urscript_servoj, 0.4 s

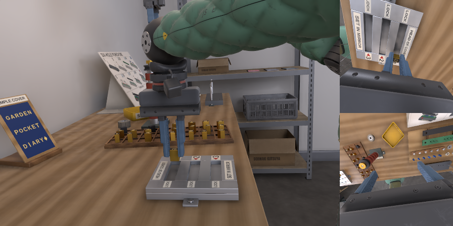R joints 129 42 -105 92 -62 100 -131, 766 -230 330, 0 0 -100, 0 -100 0, 110. L joints 116 62 -112 118 101 -85 -40, 668 322 50, 0 0 -100, 100 -6 0, 17. Torso joints 480. Camera 610 861 234, 11 -97 -20, -99 -10 -7
servoj([2.2453, 0.7329, -1.8393, 1.6092, -1.0779, 1.7454, -2.2886]) # right
rq_move(0) # right
servoj([2.0250, 1.0755, -1.9485, 2.0629, 1.7612, -1.4892, -0.6894]) # left
rq_move(216) # left
set_torso([0.480])

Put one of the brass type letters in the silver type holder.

servoj([2.0099, 1.0752, -1.9510, 2.0668, 1.7478, -1.4770, -0.6847]) # left
rq_move(255) # left
